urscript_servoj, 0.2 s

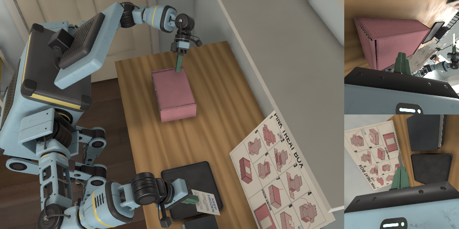R joints 143 87 -81 94 -89 73 -88, 545 -566 219, 69 5 -72, -72 -7 -69, 0. L joints 125 31 -80 70 -48 83 -141, 588 91 125, -26 -70 -66, 12 -70 70, 0. Torso joints 277. Base. Camera 447 -999 1271, 6 59 -80, 99 -13 -3
servoj([2.4935, 1.5255, -1.4121, 1.6428, -1.5608, 1.2785, -1.5288]) # right
rq_move(255) # right
servoj([2.1755, 0.5483, -1.3930, 1.2151, -0.8316, 1.4544, -2.4553]) # left
rq_move(255) # left
set_torso([0.277])
set_base([0.000, 0.000, 0.0000])

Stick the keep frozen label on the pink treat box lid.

servoj([2.5206, 1.4822, -1.4468, 1.7811, -1.6250, 1.2711, -1.3405]) # right
rq_move(254) # right
servoj([2.1672, 0.5483, -1.3950, 1.2137, -0.8330, 1.4511, -2.4610]) # left
set_torso([0.280])
